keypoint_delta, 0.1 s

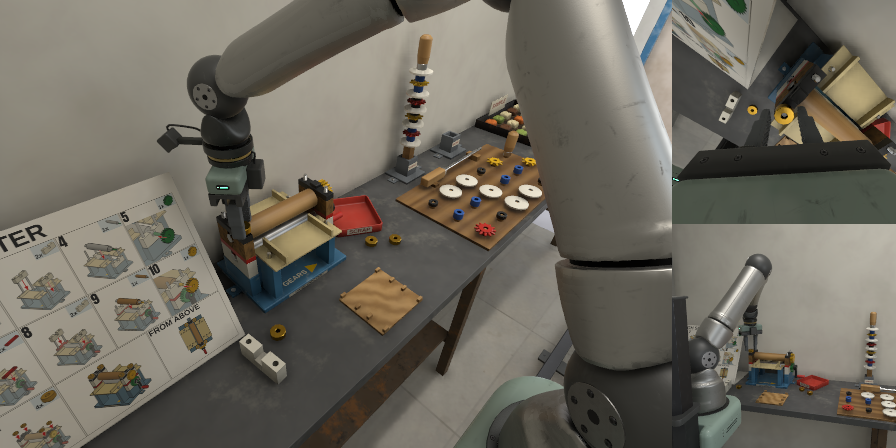R -148 392 494, 0 100 0, 2 0 100, 36. Base. Camera 569, 1 62 78, 100 -2 0

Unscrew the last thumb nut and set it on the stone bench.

R500500501476500506526500493 B500500500
